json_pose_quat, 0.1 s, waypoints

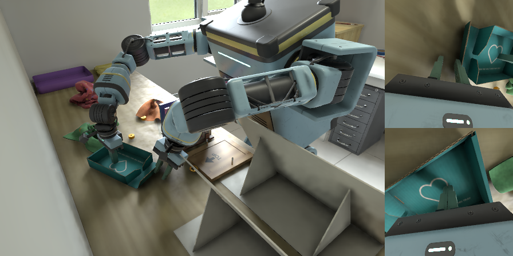R 545 -196 814, 1 -1 -100, 28 -96 1, 0. L 414 -25 824, 38 -17 -91, 42 -85 33, 28. Base. Camera 594 631 1434, -36 -76 -54, -89 45 -4
{"right": {"position": [0.545, -0.196, 0.814], "rotation": [0.006, 0.990, 0.140, 0.002], "gripper": 0.000}, "left": {"position": [0.414, -0.025, 0.824], "rotation": [0.133, 0.946, 0.244, 0.168], "gripper": 0.028}, "base": [0.000, 0.000, 0.000]}

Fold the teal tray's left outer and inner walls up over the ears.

{"right": {"position": [0.542, -0.194, 0.802], "rotation": [0.001, 0.990, 0.144, -0.005], "gripper": 0.005}, "left": {"position": [0.418, -0.030, 0.824], "rotation": [0.137, 0.946, 0.244, 0.166]}}
